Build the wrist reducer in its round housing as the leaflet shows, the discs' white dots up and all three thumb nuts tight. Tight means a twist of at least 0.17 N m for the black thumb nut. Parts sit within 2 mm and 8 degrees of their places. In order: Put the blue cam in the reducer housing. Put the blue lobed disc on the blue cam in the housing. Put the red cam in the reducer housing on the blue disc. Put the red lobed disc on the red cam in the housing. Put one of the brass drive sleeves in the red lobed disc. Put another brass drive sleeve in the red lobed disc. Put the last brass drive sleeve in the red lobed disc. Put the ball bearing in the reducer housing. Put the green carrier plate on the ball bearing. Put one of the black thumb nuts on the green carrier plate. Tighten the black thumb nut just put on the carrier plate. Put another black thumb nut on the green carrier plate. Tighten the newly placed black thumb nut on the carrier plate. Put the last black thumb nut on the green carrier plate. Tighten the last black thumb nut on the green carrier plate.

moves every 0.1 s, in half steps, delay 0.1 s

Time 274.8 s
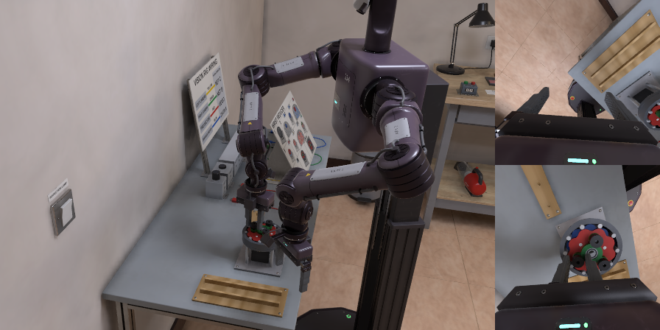C528 R512738588500600500596500470029e510639655 L535730518501600501453500588109e584623476

R503498504500392500500
R503498504500392500500
R502498502500392500500e497466482
R502498502498392500500
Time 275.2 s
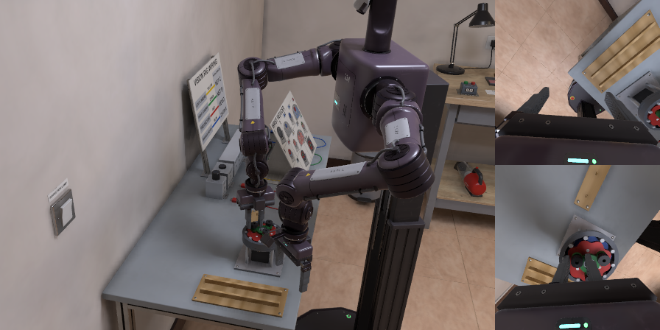C528 R512738588500600500586500550029e509631652 L535730518501600501453500588109e583623476

R502498502498392500500e499464474
R500498502500392500500
R500498502500390500500
R503500504498392500500e505460475
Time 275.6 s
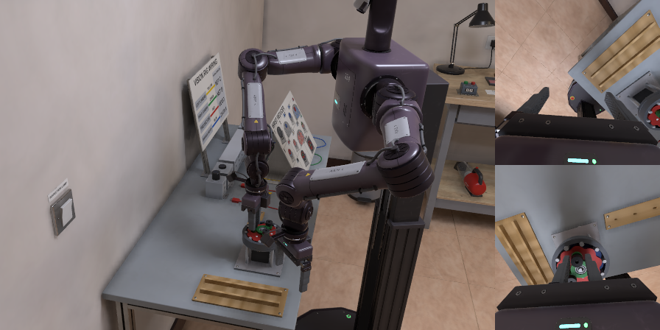C528 R512738588500600500531500595029e508625648 L535730518501600501453500588109e583623476

R502498502498392500500
R500498502500392500500e504476479
R502498502500392500500e502490489
R502498502498392500500e500502500
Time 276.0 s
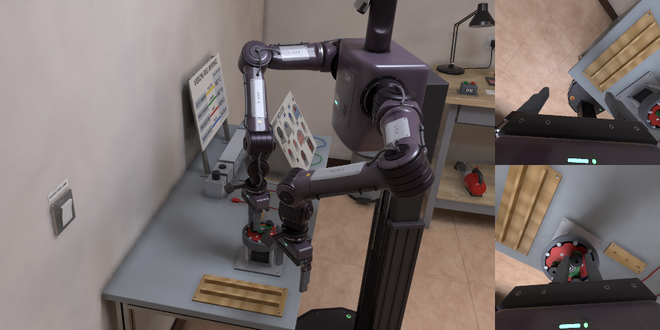C528 R512738588501600500442500581029e510617642 L535730518501600501453500588109e583623476

R501498504498392500500e500502500
R501498504500392500500e498504502
R502500502500392502500e500506498
R502500502498390500500e501500496
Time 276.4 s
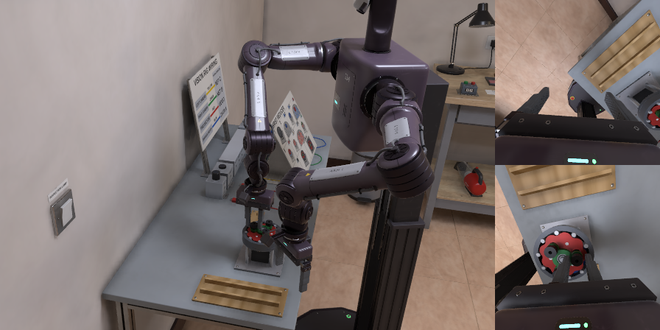C528 R512739588500600500403500523029e509617643 L535730518501600501453500588109e583623476

R502498502498392500500e501496496
R502500502500392500500e500504498
R503498504500396500500e500506500
R501498504500414500500e498502502
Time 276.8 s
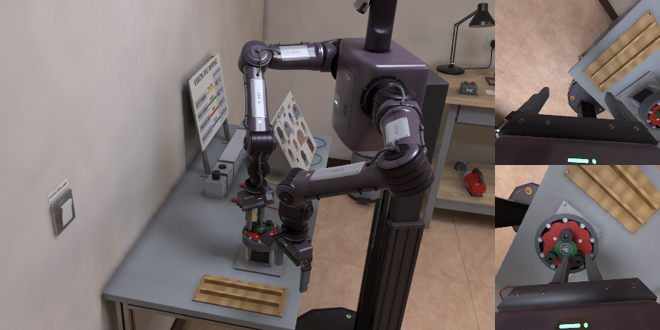C528 R512739588500600500417500444029e509617643 L535730518501600501453500588109e583623476

R500498502500438500500
R502498502500468500500
R502498502500490500500
hold
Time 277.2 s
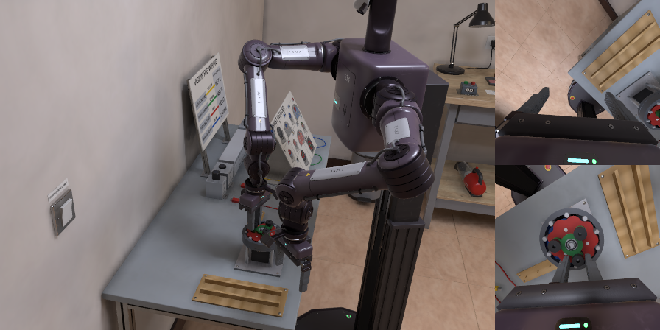C528 R512738588501600500445501416029e510616642 L535730518501600501453500588109e584623476

R500500502498500500489
hold
R503498504
hold
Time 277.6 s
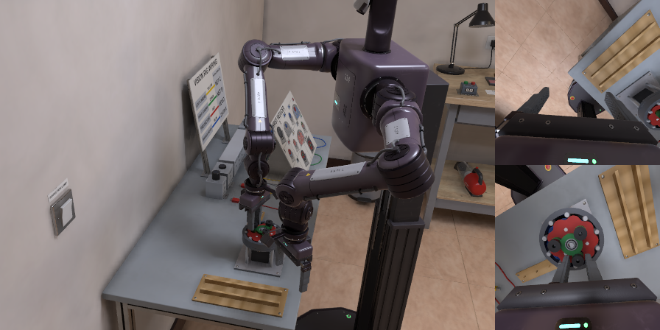C528 R512738588501600499445500416028e510617642 L535730518501600501453500588109e583623476

hold
hold
R505498503502500500493
R505498503502500500504
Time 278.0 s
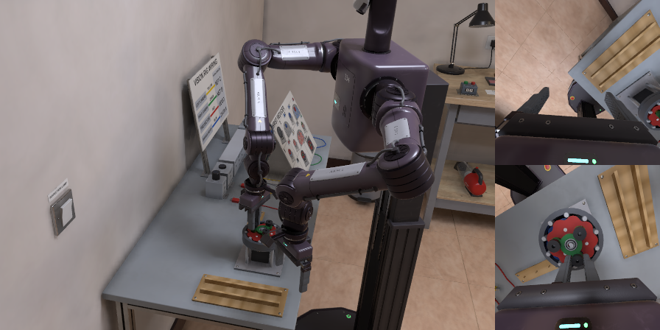C528 R512738588500600499445500416022e510616643 L535730518501600501453500588109e584623476

R505498503500500500500
hold
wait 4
R505498503500524500500
R505498503500550500500
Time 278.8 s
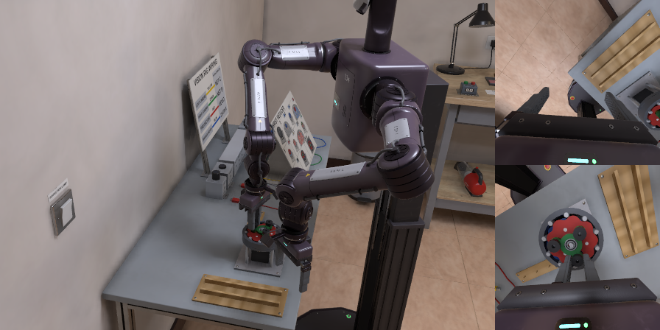C528 R512738588500600500443500418022e510616642 L535730518501600501453500588109e584623476

R505498503500576500500
R505498503500598498500
R503498504500608498500
R503498504500610500500
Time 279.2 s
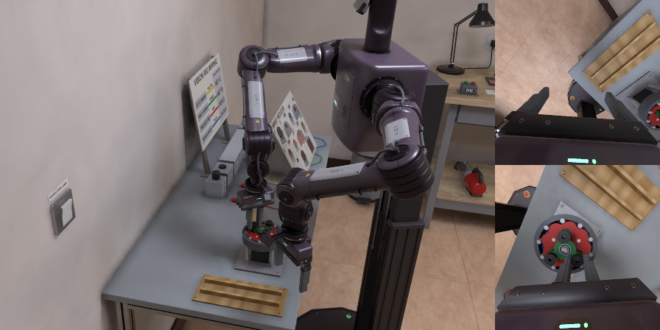C528 R512738588500600500403500477022e508624648 L535730518501600501453500588109e584623476

R503498504500610500500
R503498504500608500500
R503498504500608498500
R501500504500608498500
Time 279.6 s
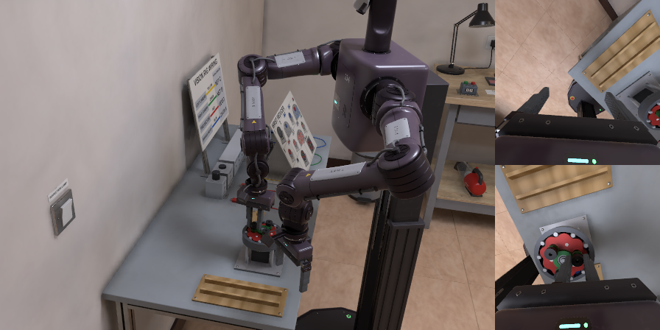C528 R512738588500600500412500547022e508631652 L535730518501600501453500588109e584623476

R501500504500610500500
R501500504500610500500e505526507
R501500504502608500500
R501500504502608500500
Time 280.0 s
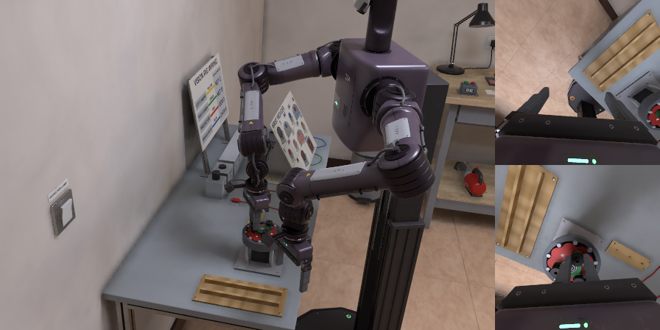C528 R512738588500600499476501597022e510638655 L535730518500600501453500588109e584623476

R501500504500608500500
R499500506500608500500e503510504
R499500506500608500500e502504498
R501500506502610500500e501502496
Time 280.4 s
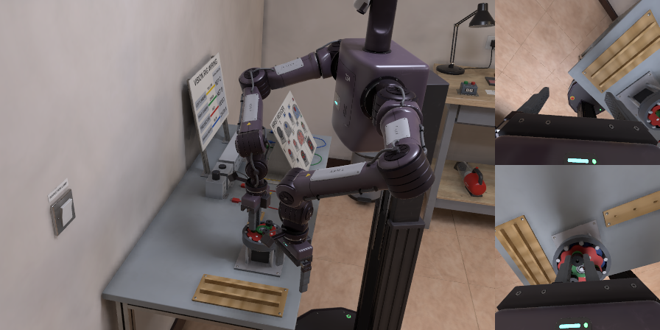C528 R512738588500600499555500584022e511643657 L535730517501600501453500588109e583623476

R501500506502608500500e499496494
R501500506502608500500e499498496
R501500506502608500500e499496494
R501500506502608500500e502502498
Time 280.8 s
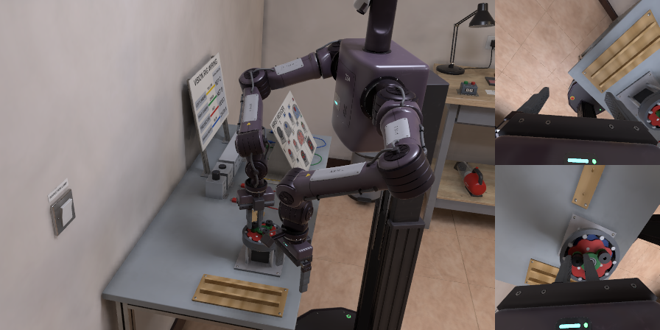C528 R512739588500600499599500515022e511643657 L535730517501600501453500588109e583623476

R501500506502608500500e501500496
R503500506500608500500e500498498
R503500506500608500500e499498496
R503500506502606498500
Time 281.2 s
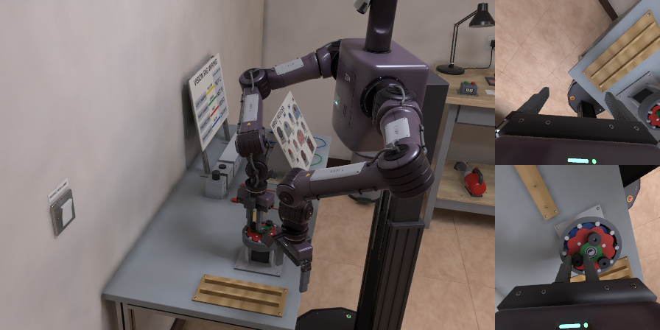C528 R512739588500600499578500438022e511643657 L535730518501600501453500588109e583623476

R503500506502586498500
R503500506500560500510e504512501
R503500506500532500507
hold
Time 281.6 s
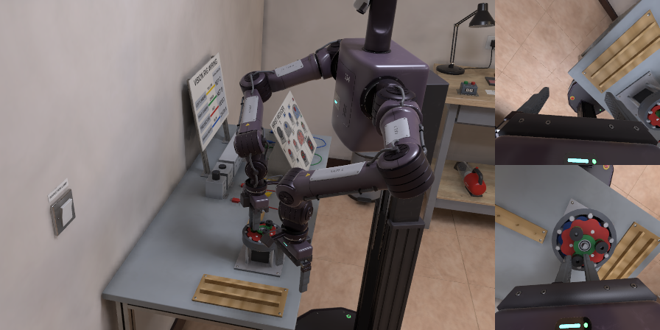C528 R512739588500600500531500405022e512646658 L535730518501600501453500588109e583623476

hold
hold
R502498502500500500500
hold
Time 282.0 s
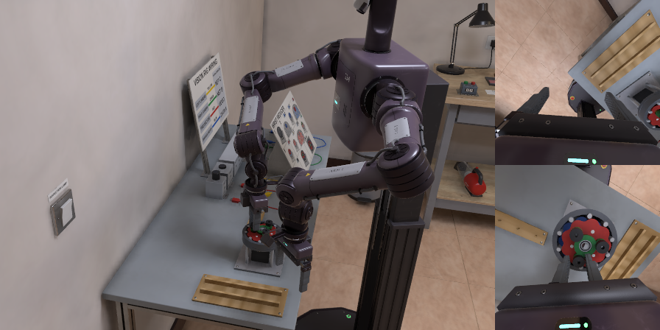C528 R512739588500600500530500405029e512646658 L535730518501600501453500588109e583623476

hold
hold
R502498502500476500500
R501498504500450500500
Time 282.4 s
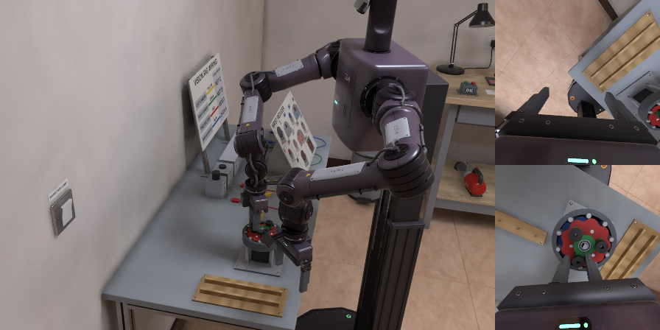C528 R512739588500600500532500405029e512646658 L535730518501600501453500588109e583623476

R503498504498424500500
R502498502498402500500e490468490
R502500502500392500500
R502498500500392500500
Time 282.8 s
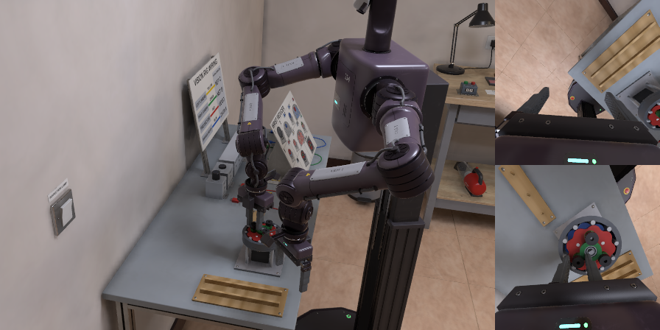C528 R512739588500600500587500452029e510640656 L535730518501600501453500588109e584623476

R500498502500392500500
R501498504498392500500e494466481
R503498504498392500500
R502498502498392500500
